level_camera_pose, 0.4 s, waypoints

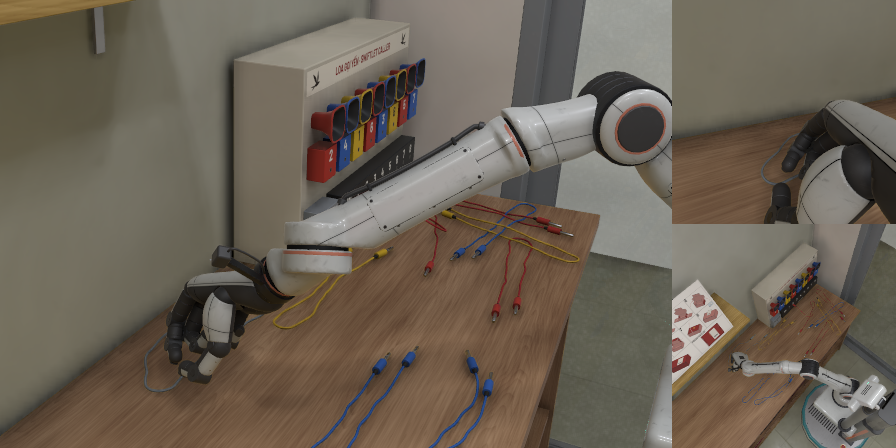R -192 650 1036, -41 88 -23, -50 0 87, 6, tips 25 47 154, 25 87 156, 8 61 104, -14 57 94, -30 55 84. Base. Camera 684, 2 37 93, 100 -4 0
R452663509459588477450500587006t500500500i500500500m500500500r500500500l500500500 B500500500

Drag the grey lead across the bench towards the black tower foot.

R446672509458588477451500587002t500499500i500498500m500501501r500500501l500501500
